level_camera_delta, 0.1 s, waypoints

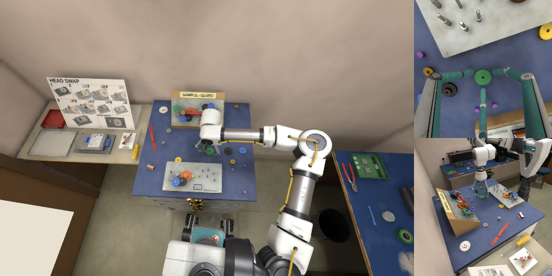R 12 888 402, 0 100 0, -63 0 77, 53, tips 0 -33 199, 29 16 199, -29 17 199. Base. Camera 906, 0 88 47, 100 0 0

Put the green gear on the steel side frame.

R500508500501500500499t500500500i500500500m500500500 B500500500
